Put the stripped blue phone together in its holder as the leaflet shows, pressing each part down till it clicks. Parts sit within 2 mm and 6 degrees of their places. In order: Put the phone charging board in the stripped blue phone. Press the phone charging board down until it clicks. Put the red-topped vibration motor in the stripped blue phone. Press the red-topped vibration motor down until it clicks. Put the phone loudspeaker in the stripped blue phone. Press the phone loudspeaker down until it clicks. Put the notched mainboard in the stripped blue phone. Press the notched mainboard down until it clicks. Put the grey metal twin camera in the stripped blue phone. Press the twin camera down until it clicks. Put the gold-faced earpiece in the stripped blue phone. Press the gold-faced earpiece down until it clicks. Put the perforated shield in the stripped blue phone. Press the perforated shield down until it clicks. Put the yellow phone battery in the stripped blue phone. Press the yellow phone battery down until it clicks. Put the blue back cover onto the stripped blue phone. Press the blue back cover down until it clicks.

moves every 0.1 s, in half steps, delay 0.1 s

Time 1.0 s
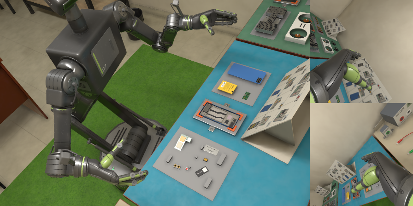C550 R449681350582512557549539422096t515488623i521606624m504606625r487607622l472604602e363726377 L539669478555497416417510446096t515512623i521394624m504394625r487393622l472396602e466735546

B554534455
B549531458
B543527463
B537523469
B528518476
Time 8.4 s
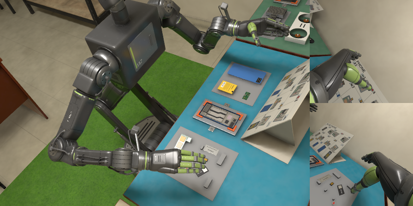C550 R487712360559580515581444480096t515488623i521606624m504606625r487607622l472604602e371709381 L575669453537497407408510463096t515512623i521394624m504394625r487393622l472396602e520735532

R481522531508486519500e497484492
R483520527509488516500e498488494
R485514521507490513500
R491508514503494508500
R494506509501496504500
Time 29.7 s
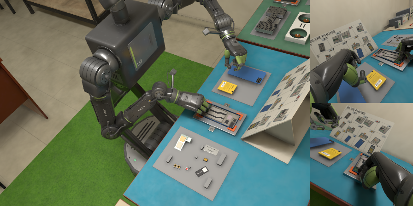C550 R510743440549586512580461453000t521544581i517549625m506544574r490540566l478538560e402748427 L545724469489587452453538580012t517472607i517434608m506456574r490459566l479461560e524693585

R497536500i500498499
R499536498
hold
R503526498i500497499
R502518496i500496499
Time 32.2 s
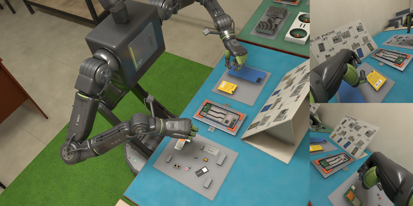C550 R492725398542587525590463478000t521544581i518546624m506544574r490540566l478538560e379717382 L545724468488587452453538580012t517472607i517434608m506456574r490459566l479461560e524693585

R491500477
hold
hold
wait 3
R500502503
hold
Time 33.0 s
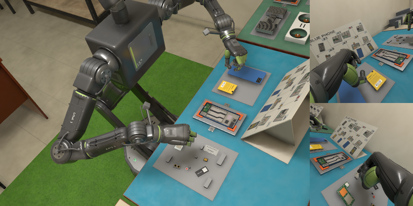C550 R491725393541587527591463481000t521544581i518546624m506544574r490540566l478538560e375709379 L545724468488587452453538580012t517472607i517434608m506456574r490459566l479461560e524693585

hold
R498502501
hold
Ri499502501
Rt500501508i498510503
Rt498493527i497529505
Rt496470542i498546502
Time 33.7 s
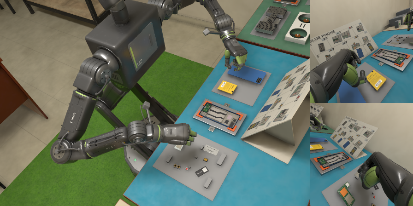C550 R491725394541587527591463481000t521544582i517549625m506544574r490540566l478538560e375709379 L545724468489587452453538580012t517472607i517434608m506456574r490459566l479461560e524693585

Rt495446534i500548497l501500500
Rt497454518
Rt498469501i500516496
hold
Rl500501500
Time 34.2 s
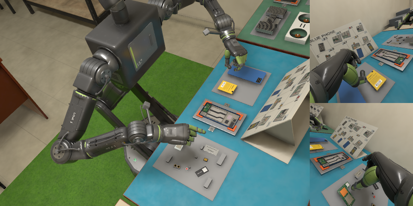C550 R491725394541587527591463481066t516493624i516604624m506544574r490540566l479538560e375709379 L545724468488587452453538580012t517472607i517434608m506456574r490459566l479461560e524693585

R499502498t500507501i500494502
R497506492498508504500t500515501i500488502
R494510485497516510500t500515498i500488501
R492514479498522514500t500512494i500489497
R490516473497528517500t500510488i500491491
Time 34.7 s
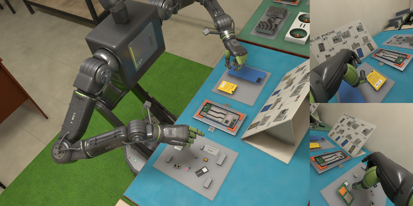C550 R490726392539589524591466477052t515502624i515594626m506544574r490540566l478539560e375710379 L545724468488587452453538580012t517472607i517434608m506456574r490459566l479461560e524693585

R489518468497532520500t501511485i501487483
R490522465498534521500t501512488i501489485
R489526464500536520500t501513493i501490491
R488530462501536522500i501490497
R488534462501534522500t501511499i501488500
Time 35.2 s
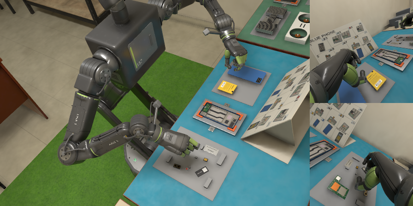C550 R487731383528595513585481451026t516520607i516576608m506544574r490540566l478539560e380714380 L545724468489587452453538580012t517472607i517434608m506456574r490459566l479461560e524693585

R490536465502534520500t500506497i501494497m500500499r500501499l501500499
R491536470503530518500t500497500i501496500m500499500r500501500l501500500
R491536474503524515500t500502500i500496499
R492534479503518510500t501508497i503484494m500500498r500500498l500500498
R494530485501514509500t501500500i500498500m500501500r500499500l500499500
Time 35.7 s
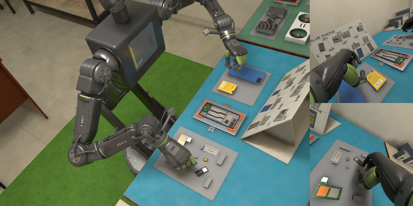C550 R484740374514599509569496428013t517526606i518565607m506543574r490541566l479539560e387719380 L545724468488587452453538580012t517472607i517434608m506456574r490459566l479461560e524693585

R496522491502508506500t500503499i500497500
R498516497500504503500t500498502i498507504m500500502r500500501l500500501
Ri499504502
R498504501500500500500
hold
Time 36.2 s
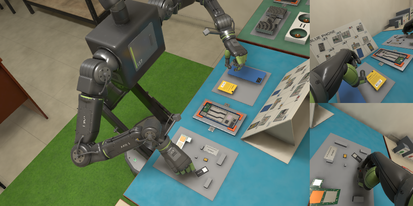C550 R483745371510599509564500423007t517531606i518562607m506544574r490540566l479539560e389721381 L545724468488587452453538580012t517472607i517434608m506456574r490459566l479461560e524693585

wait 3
Lt504498501i500497502m500500502
Lt525486502i498485509m499498517r500501505l500501501
Lt543468495i502450506m498473545r498491534l499500516
Lt544451482i503433492m497422545r494449554l492480539
Lt523444470i507444482m499401516r493406532l482437538
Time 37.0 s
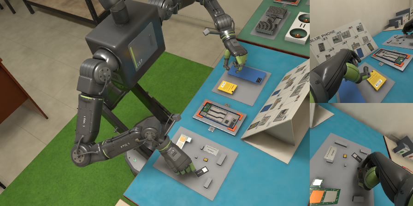C550 R483745372510599509564500423008t517530606i518563608m506544575r490540566l479539560e388721381 L545724468488587452453538580011t541461609i516415617m505454594r490461576l479462563e524693585

Lt497450468i509473485m500416483r494405498l481423514
Lt488469479i507491492r498441477l486437487
Lt490488492i503501501m501489490r500481486l496472483
Lt496507507i495522517m500520513r500504503l499493493
Lt495522514i491555528m499569520r502543521l502515510
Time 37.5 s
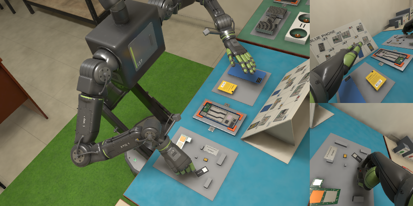C550 R483745372510599509564500423008t517530606i518563608m506544574r490540566l479539560e388721381 L545724468488587452453538580027t559397573i526360600m504348604r483357600l459381589e524693585

Lt485536513i492580522m501599489r505588504l511558512
Lt472544503i497567508m502582460r507590466l517578483
Lt470539494i500539498m504541456r506559450l515561461
Lt479524496i500512498l510525461
Lt490511497i500503499m500502493r501503488
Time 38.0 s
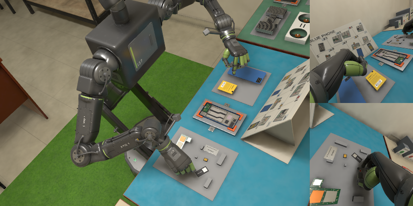C550 R483745372510599509564500423008t517530606i518563608m506544574r490540566l479539560e388721381 L545724468488587452453538580000t533443585i517448626m506455585r490458582l474459579e524693585

Lt494502495m500501494r500500494l501500494
R499506498 Lt497502498i500503499m500500495r500499495
R500510493
R499514491 Lt499501498
R500518490
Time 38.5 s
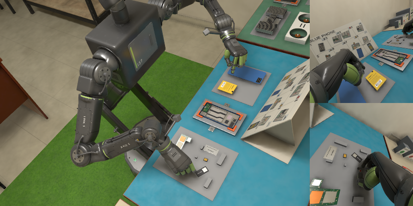C550 R483746371510599509564500423008t517530606i518563608m506544575r490540566l479539560e388721381 L545724468488587452453538580000t522456582i517452624m506456575r490460566l478461559e524693585

R499518491
R499518496
R499514498
R500512500
hold
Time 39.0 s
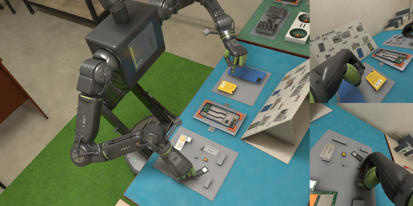C550 R483750369510599509564500423008t517530606i518563608m506544575r490540566l479539560e387721382 L545724468488587452453538580000t521456580i517453624m506456574r490460566l478461559e524693585

R498504501
hold
hold
Rt500505500i501495500
hold
Ri501495500
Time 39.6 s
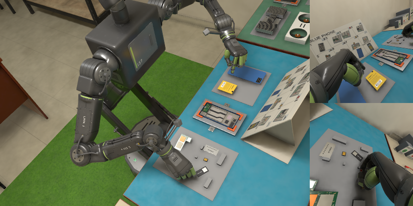C550 R483751369510599509564500423005t517532606i518562608m506543574r490540566l479539560e387722382 L545724468488587452453538580000t521456580i517453624m506456574r490460566l478461559e524693585

Ri500495500
Rt500501500i500495500
Rt500501500i500495500
Rt500498500i500499500
Rt500501498i500498498m500500498r500500499l500500499
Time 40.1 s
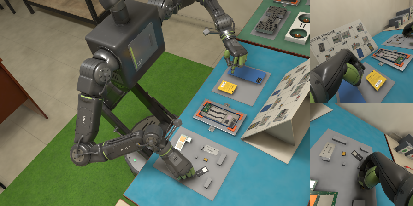C550 R484751369510599509564500423000t517535607i518556609m506543574r490540566l479539560e387722382 L545724468488587452453538580000t521456580i517453624m506456574r490460566l478461559e524693585

Rt501502498i501497497m500500497r500500497l500500497
Rt501504499i501496498m500500497l501500497
Rm500500497r500500497
Rt500502500i500498500m500500497r500500497l501501498
Rt500502499i500497499m500500497l500500498
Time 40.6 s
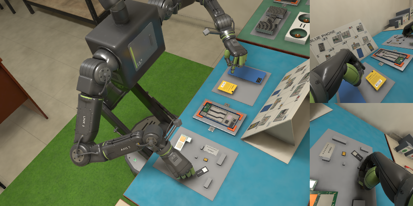C550 R483751369510599509564500423000t518535606i519555608m506543570r490540563l479539557e387722382 L545724468488587452453538580000t521456580i517453624m506456574r490460566l478461559e524693585

Rt500503498m500500497r500500497l500500498
R499502498t500504498i500496498m500500497r500501498l500500498
R499498498i501496498m500500497
R500488500t500503499m500501498r499501499l500501499
R498478501i500498499m500501500r499501499
R500470503m500500501r499501500l500501500
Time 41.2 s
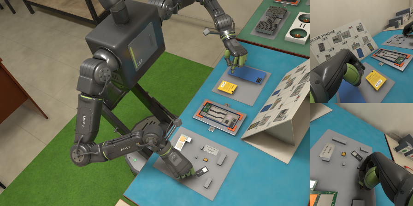C550 R483749369510599509564501423000t517535606i519555608m506544566r490541559l479540553e388721382 L545724468488587452453538580000t521456580i517453624m506456574r490460566l478461559e524693585

R503468510m500500502l500500501
R511468529500498500500r500500501
R520470552500494500500
R529474575500490500500
R535482593500488500500
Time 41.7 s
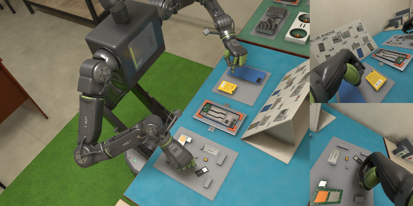C550 R486741375510599509565500424000t517535606i519555608m506544567r490541560l478540554e393722380 L545724468489587452453538580000t521456580i517453624m506456574r490460566l478461559e524693585

R538488601500488500500
R538494601500488500500
R540500600502486499500
R540504600503486500500e581522528
R538510601501488502500
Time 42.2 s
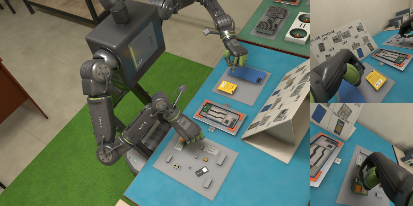C550 R496737401509599510574500432000t517535606i519555608m506544567r490541560l478540554e413730386 L545724468488587452453538580000t521456580i517453624m506456574r490460566l478461559e524693585

R536516598500488500500m500500501r500500501
R535522590502488499500
R529526578502490499500
R519524553500494500500
R508518529500496500500
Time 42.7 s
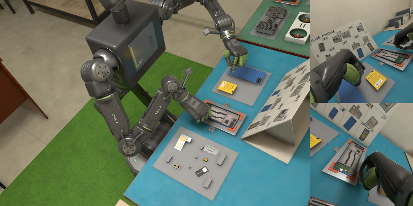C550 R506741427508599511581500441000t517535606i519555608m506544568r490541560l478540554e429735397 L545724469488587452453538580000t521456580i517453624m506456574r490460566l478461559e524693585

R503510510
hold
R497502500
hold
hold
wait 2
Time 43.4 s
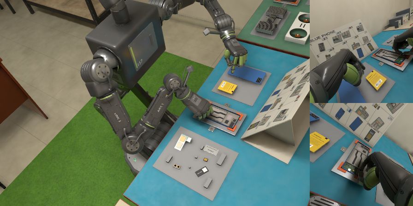C550 R507743431508599511582500442000t517535606i519555608m506544568r490541561l478540554e431737399 L545724468488587452453538580000t521456580i517453624m506456574r490460566l478461559e524693585

R498500497
hold
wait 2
R497506500
R496510501
R496514501
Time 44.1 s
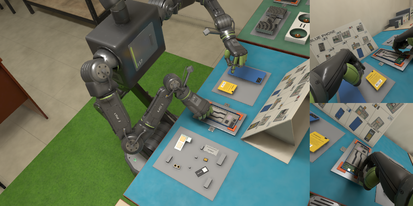C550 R507744430508599511582501442000t517535606i519555608m506544568r490541561l478540554e430736399 L545724469488587452453538580000t521456580i517453624m506456574r490460566l478461559e524693585

R496514501
R496512501
R497510500
hold
hold
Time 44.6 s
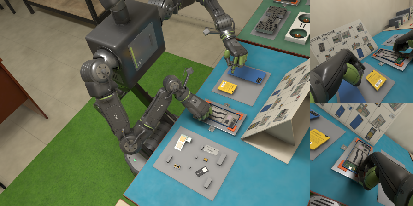C550 R507746431508599512582500442000t517535606i519555608m506544568r490541561l478540554e429737399 L545724469488587452453538580000t521456580i517453624m506456574r490460566l478461559e524693585

Rt500502499i500498499
Rt500501500i500499500
Rt500499500i500501500
Rt500496501i500503500
Ri500504500
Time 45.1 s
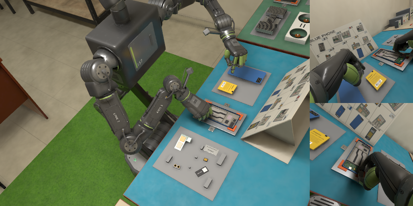C550 R507746431508599512582500442000t517535605i519556608m506544568r490541561l478540554e429737399 L545724469488587452453538580000t521456580i517453624m506456574r490460566l478461559e524693585

Rt500497501
R497502500t500497501
hold
R497500500 L496502498
R497498500t500498501 L485504486
R499494498 L470506472
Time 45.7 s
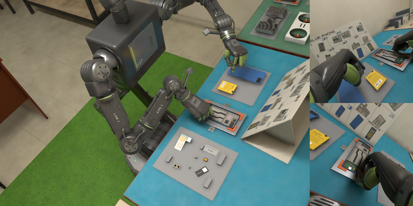C550 R507746431507599512582501442006t517531606i519559608m506544568r490541561l478540554e429737399 L545724468489587452453538580000t521456580i517453624m506456574r490460566l478461559e524693585

R496484495500498497500t500502500i499502500m500500503r500500502l500500502 L452512453500498500500
R493474490499496496500m500499504r500499503e506488484 L434520436500496500500
R486466473499492491500m500499505r500498503e488482467 L425528426500494500500
R477458455499486486500m500500502r500499503l500500502 L421534424500494500500
R468454435500478480500m500500502 L424542429499494498500
